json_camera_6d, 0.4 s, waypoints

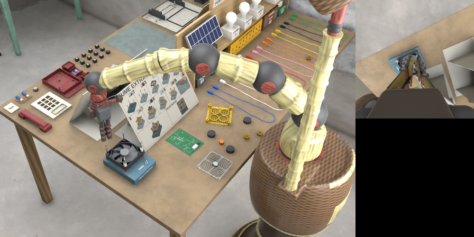R -296 66 1824, 1 71 70, -50 -60 62, 9. Base. Camera 2323, 0 -71 -70
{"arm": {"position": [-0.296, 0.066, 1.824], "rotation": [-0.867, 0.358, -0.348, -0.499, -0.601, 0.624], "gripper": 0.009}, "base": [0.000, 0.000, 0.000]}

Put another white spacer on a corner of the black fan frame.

{"arm": {"position": [-0.303, 0.073, 1.838], "rotation": [-0.867, 0.353, -0.352, -0.498, -0.608, 0.618], "gripper": 0.000}, "base": [0.000, 0.000, 0.000]}
